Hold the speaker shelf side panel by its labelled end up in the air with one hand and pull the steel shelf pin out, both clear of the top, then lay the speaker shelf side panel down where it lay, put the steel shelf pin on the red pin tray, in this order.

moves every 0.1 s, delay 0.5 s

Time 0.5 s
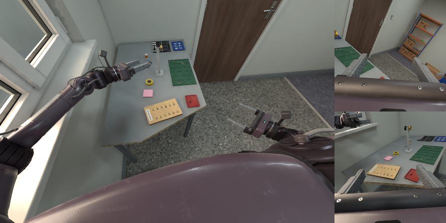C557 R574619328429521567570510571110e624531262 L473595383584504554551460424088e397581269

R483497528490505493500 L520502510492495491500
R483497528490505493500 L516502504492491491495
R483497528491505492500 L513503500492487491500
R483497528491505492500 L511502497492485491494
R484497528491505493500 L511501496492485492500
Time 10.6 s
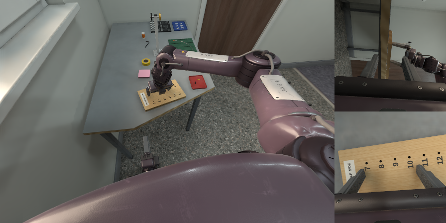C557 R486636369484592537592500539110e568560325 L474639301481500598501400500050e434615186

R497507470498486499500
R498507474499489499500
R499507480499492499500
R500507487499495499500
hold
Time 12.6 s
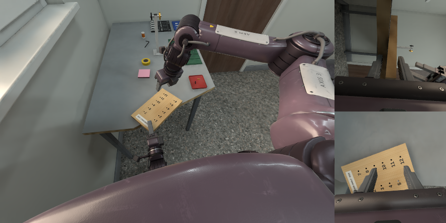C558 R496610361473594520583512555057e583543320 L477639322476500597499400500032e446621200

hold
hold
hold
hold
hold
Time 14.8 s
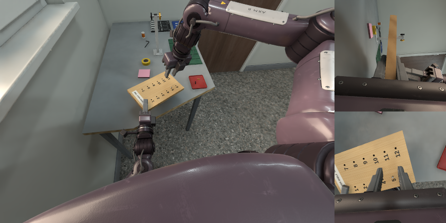C558 R503603369474595517588516545028e584534318 L472613343496492600517402493016e429622214

hold
L499498498502500499500
L499498498
R500500498500500500497
R499504499 L499498499502500498500
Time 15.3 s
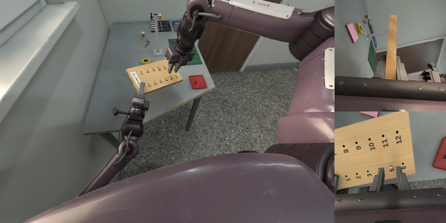C558 R505600372473595516589518541025e584532317 L470604355509488599527405486016e420620225

R498508499499500500500
R497511499499500500497 L500498499502500499500
R496513500499500500496
R496513500
R497510499499501500500 L499497498502500499500
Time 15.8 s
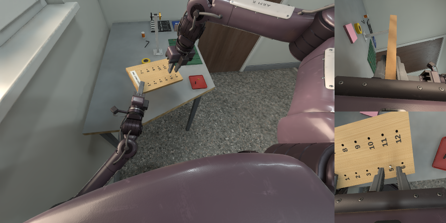C558 R505601372473595516589518541022e584533317 L470604355509487599526405485016e420620225

R498506499
R498504499500500500500
hold
hold
R500499499500500500483
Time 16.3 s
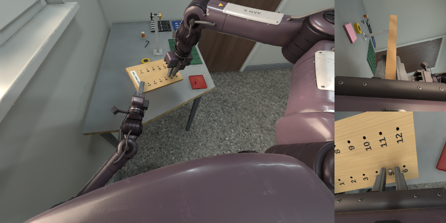C558 R504607372473595514589519541018e582535319 L470604355509487599526405485016e421620225

hold
hold
hold
hold
hold
hold
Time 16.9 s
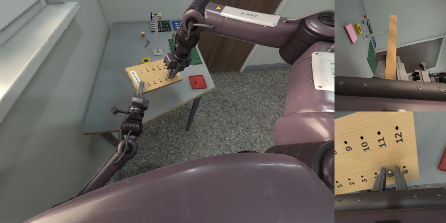C558 R504609372473595514589519540018e582536319 L470604355508487599527405485016e420620224

hold
R500498498501500499500
R501495498502501498500
R501492497502501497500
R502490497502501497500
R502489497502501496500e495490500
R502487497503501496500e494486499
R502485496504501496500e494483498
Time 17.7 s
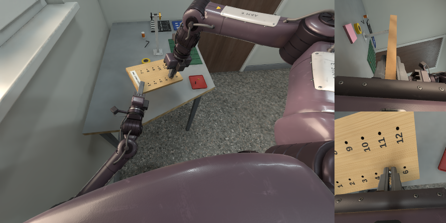C558 R504608372474595515590518540004e582535319 L470603355509487599526405485016e420620224

R501486495503502496500e493483498
R501491496502501497500e493488499
hold
hold
hold
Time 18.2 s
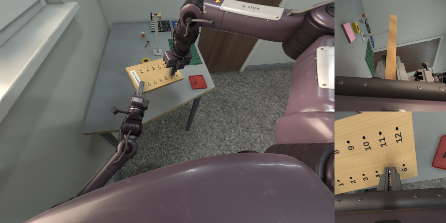C558 R505603371481596519591511539004e580529318 L469604355509486599526405485016e420620224

R509504502500503500500 L502503501499501499500
R521510507501506499500 L505509502495503500500
R531515511502507499500 L507513503492505500500
R536517513502509499500 L508515504490505500500
R539518514502510499500 L508517505489505500500
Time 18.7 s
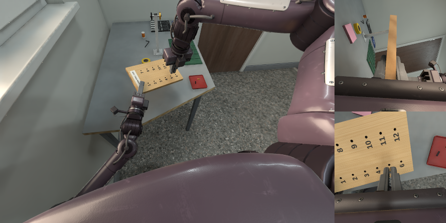C558 R505600371484596522592506538004e579526317 L470603355509486599526405485016e420620225

R540519514502510498500 L509517504490506500500
R541519514502510498500 L507516503492505500500
R540518514502510499500 L504515502494503500500
R539518514502510499500e510507495 L502513501497502499500
R538517514502509498500 L502510499499501499500
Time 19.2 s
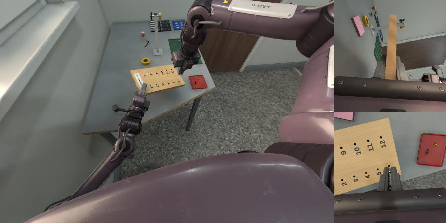C558 R518606376488596525596505528004e586530316 L472610357515500599527404496016e419619226

R532514511502508498500 L500507499
R525511508502507499500 L499506499499500500540
R514506504 L499503498500500500540
L500500498501500499540
L500500498501500499540
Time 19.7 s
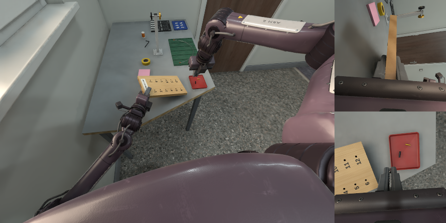C558 R540617384495595529600502510004e594535312 L476619359523516596529405510016e417618229

L500499499500500500540
L499499499500500500540
L499498499500501500540
L499499499500500500533
hold
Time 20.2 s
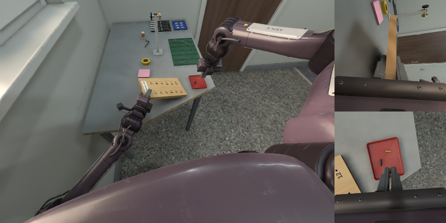C558 R551623388500595532600500500004e596538311 L476622359523518596528405511018e417618229

hold
hold
hold
hold
L499501499496499499500
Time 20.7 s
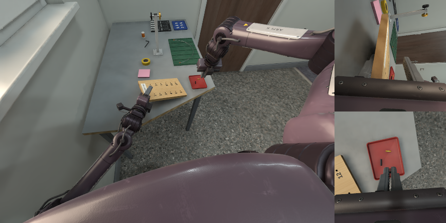C558 R551623388500595532600500500004e596538311 L476622359523518596528405511057e417618229

L498504500491498497500
L497506502488498495500
L496508503485497494500
L496508503484496494500
L497507501484497494500
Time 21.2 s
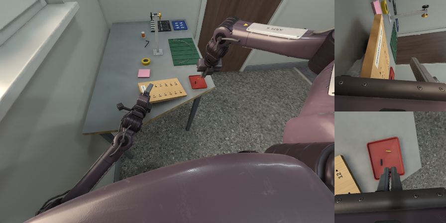C558 R551623388500595532600500500004e596538311 L476622359523518596528405512088e417618229

L496506498486497495500
L495505494489498497500
L496503489492499498500
L496501486495499499500
L496500484497500501500
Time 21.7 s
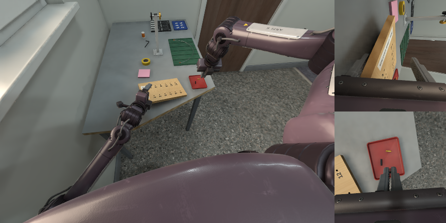C558 R551623388500595532600500500004e596538311 L475627361521540589517409537088e421619233

L496500484497500501500
L496500484497500501500
L496500484497500501500
L496500484497500501500
L496500484497500500500
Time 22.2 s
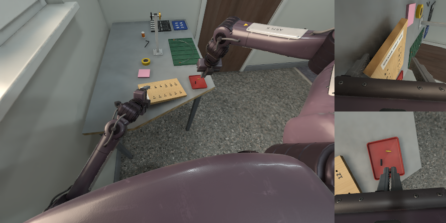C558 R551623388500595532600500500004e596538311 L473629357520553583512415551088e422620231

L496500486497500500500
L497500489
hold
hold
L500499499
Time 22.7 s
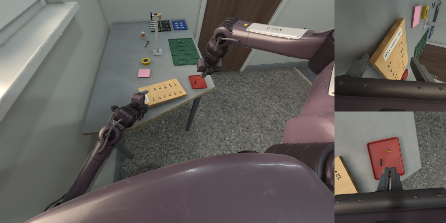C558 R551623388500595532600500500004e596538311 L471629349519557580513418556088e420620226

hold
R500500499 L500498498
R500507500 L503491495e506501500
R500515501 L506483492
R500521501 L510475490
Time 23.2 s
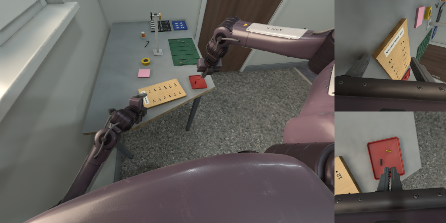C558 R551623389500595532600500500004e596538311 L470630346519559578513419557088e420620224

R499523502 L512470488
R499520501 L512468487
R500515500 L512470487
R500509499 L511473488
R499505499 L508478490
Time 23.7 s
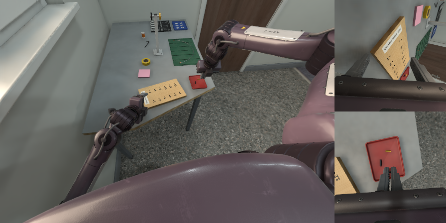C558 R551628389500595532600500500004e595540312 L472625343519559578513419558088e422620224

R499502499 L504488494
hold
hold
hold
R500498499500500500512
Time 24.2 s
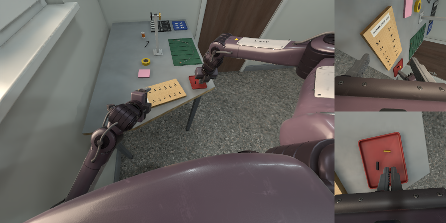C558 R551637390500595532600500500004e594543313 L478610338519559579513419557088e424621228

hold
hold
hold
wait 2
R499498498
R499492498
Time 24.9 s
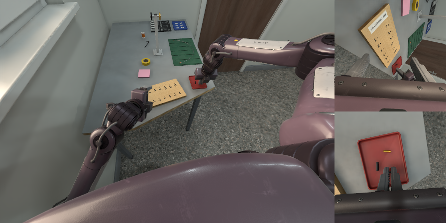C558 R551638390500595532600500500008e594543313 L479607336519559578513419557088e425621229

R500483498501500500508
R499472497
R500464494500500500518e503485496
R499457492
R500454492500500500524
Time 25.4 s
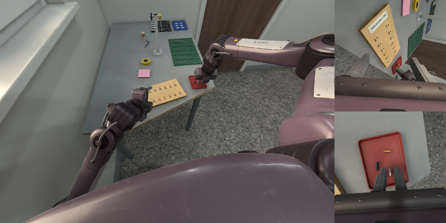C558 R551636390500595532600500500016e594543313 L479607336519559578513419557088e425621229

R500459493
R499468494
R500482496
hold
R499499499
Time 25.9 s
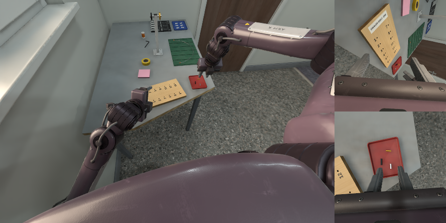C558 R551617387499595533600500500041e598536309 L479607336519559578513419557088e425621229

hold
hold
hold
hold
hold
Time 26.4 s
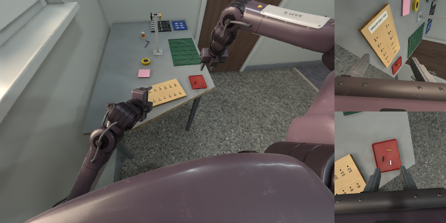C558 R551608386499595532600500501041e599533308 L479607336519559578513419557088e425621229

hold
hold
hold
hold
hold
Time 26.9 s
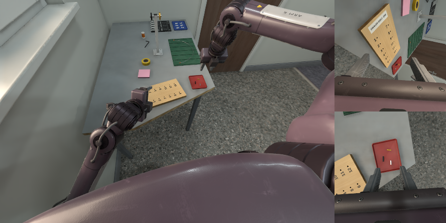C558 R551608386499595532600500501041e599533308 L479607336519559578513419557088e425621229

hold
hold
hold
hold
hold
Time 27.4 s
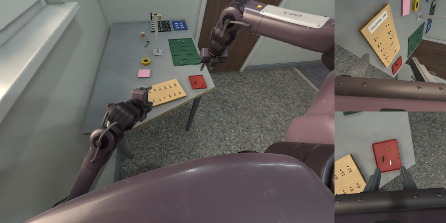C558 R551608386499595532600500501041e599533308 L479607336519559578513419557088e425621229

done
